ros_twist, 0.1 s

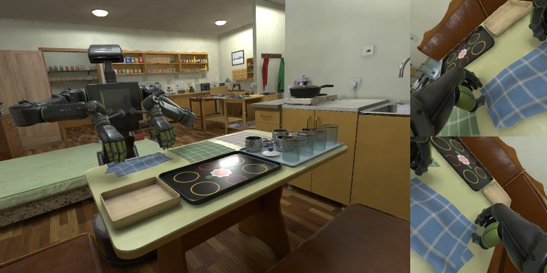R 550 -86 64, 1 -1 -100, 94 33 1, 24, tips 15 29 123, 21 67 125, 4 70 125, -12 69 122, -28 72 110. L 504 117 64, 0 0 -100, -99 -15 0, 22, tips 16 -32 123, 21 -68 125, 4 -70 125, -12 -70 122, -28 -71 109. Base. Camera 1454 -180 328, -85 47 -23, 50 86 -7

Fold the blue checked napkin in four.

right_twist: {linear: {x: 0.027, y: 0.009, z: -0.074}, angular: {x: 0.00, y: 0.00, z: 0.00}}
right_gripper: {position: 0.029}
right_thumb: {thumb_x: -0.008, thumb_y: -0.030, thumb_z: 0.010}
right_index: {index_x: 0.000, index_y: 0.014, index_z: 0.005}
right_middle: {middle_x: 0.000, middle_y: -0.011, middle_z: 0.002}
right_ring: {ring_x: 0.000, ring_y: 0.000, ring_z: 0.000}
right_little: {little_x: 0.000, little_y: 0.000, little_z: 0.000}
left_twist: {linear: {x: 0.017, y: -0.001, z: -0.068}, angular: {x: 0.00, y: 0.02, z: 0.03}}
left_gripper: {position: 0.015}
left_thumb: {thumb_x: 0.000, thumb_y: 0.014, thumb_z: 0.004}
left_index: {index_x: 0.000, index_y: 0.000, index_z: 0.000}
left_middle: {middle_x: 0.000, middle_y: 0.000, middle_z: 0.000}
left_ring: {ring_x: 0.000, ring_y: 0.000, ring_z: 0.000}
left_little: {little_x: 0.000, little_y: 0.000, little_z: 0.000}
cmd_vel: {linear: {x: 0.000, y: 0.000}, angular: {z: 0.00}}
